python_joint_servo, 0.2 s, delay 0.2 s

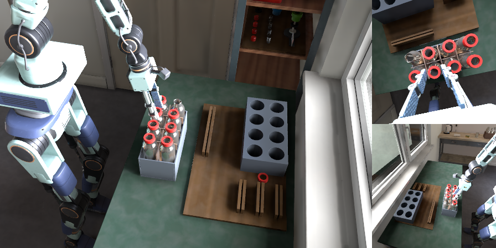R joints -2 18 3 140 -8 9 9, 397 27 192, 22 1 -98, 4 -100 0, 46. Torso joints 452. Base. Camera 669 -811 1101, -13 65 -75, 98 21 1
arm.servo_j([-0.035, 0.321, 0.046, 2.448, -0.131, 0.151, 0.163])
arm.gripper.move(0.046)
torso.move(0.452)
base.move(0.000, 0.000, 0.000)

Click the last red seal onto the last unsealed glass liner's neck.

arm.servo_j([-0.013, 0.281, 0.070, 2.437, -0.120, 0.210, 0.146])
base.move(0.000, 0.000, -0.001)
